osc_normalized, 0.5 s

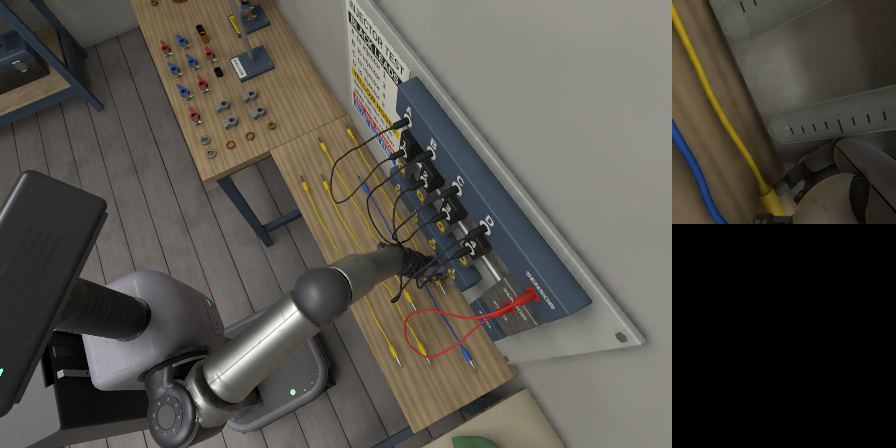R 610 -102 817, 1 -34 -94, 100 -2 2, 9, tips 12 25 105, 12 56 105, 5 36 62, -8 32 53. Base. Camera 342 -255 1819, 10 38 -92, 89 -44 -8

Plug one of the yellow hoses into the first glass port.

[0.003, -0.002, -0.005, 0.000, 0.000, 0.000, 0.78, -0.001, -0.007, 0.003, 0.000, 0.000, 0.000, 0.000, 0.000, 0.000, -0.005, 0.001, 0.004, -0.002, 0.001, 0.000]
